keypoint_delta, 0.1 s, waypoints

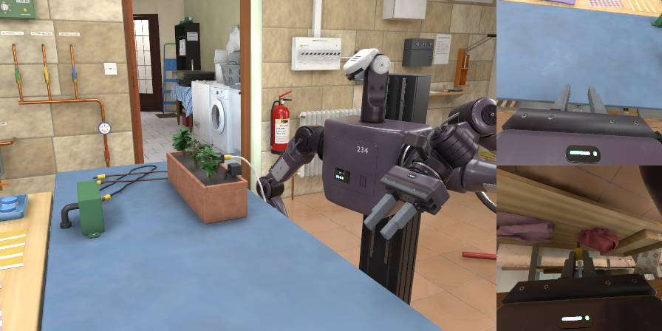R 46 932 1221, -51 66 -55, 75 3 -66, 13. L 239 297 656, -70 65 -31, -40 0 92, 34. Base. Camera 1222, 0 27 96, 100 0 0

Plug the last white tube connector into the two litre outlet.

R509482511510500490491499507 L499500500501501500501501500 B500500500
